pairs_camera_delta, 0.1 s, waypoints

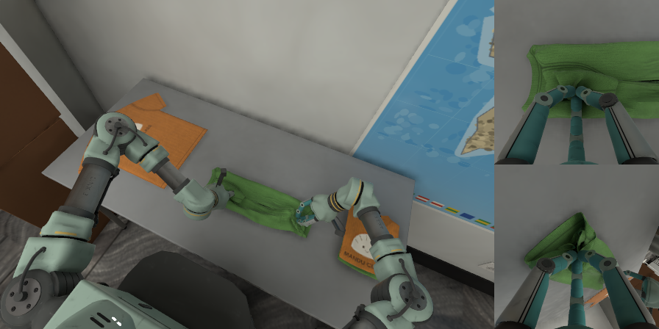R 191 189 894, -52 45 72, -85 -28 -45, 3, tips 0 -8 149, 8 5 149, -9 6 149. L -83 107 937, 22 0 98, 97 -14 -22, 3, tips 0 8 148, 9 -6 148, -10 -6 147. Base. Camera 888, 3 -53 -85

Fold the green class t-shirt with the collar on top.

R: position x=+0 y=+0 z=+0 rotation rx=-0.4 ry=+0.4 rz=-0.4 grip=-3 thumb thumb_x=+0 thumb_y=+6 thumb_z=-2 index index_x=-8 index_y=-6 index_z=-4 middle middle_x=+6 middle_y=-5 middle_z=-4 | L: position x=+0 y=+0 z=+0 rotation rx=-0.6 ry=+0.0 rz=+0.6 grip=-3 thumb thumb_x=+0 thumb_y=-5 thumb_z=-1 index index_x=-5 index_y=+4 index_z=-2 middle middle_x=+4 middle_y=+3 middle_z=+0 | base forward=+0 left=+0 turn_left=+0.0
